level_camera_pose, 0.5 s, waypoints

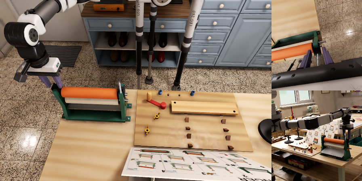R -327 506 413, 0 100 0, -100 0 6, 35. Base. Camera 707, -2 80 60, 100 2 0
R418627353500600500400500506035 B500500500

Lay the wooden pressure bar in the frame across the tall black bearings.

R431609355500600500402500519072
